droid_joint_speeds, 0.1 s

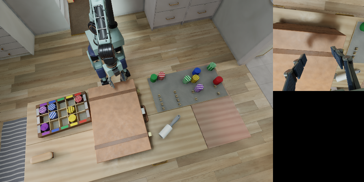R joints -36 13 -47 112 16 51 -28, 482 -38 259, 17 3 -99, -15 99 0, 78. Torso joints 422. Base. Camera 908 -104 1116, -34 16 -93, 43 90 -1

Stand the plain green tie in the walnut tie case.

[-0.29, 0.01, 0.28, 0.04, -0.04, -0.14, 0.14, 0.44, 0.000, 0.000, 0.000, 0.00]
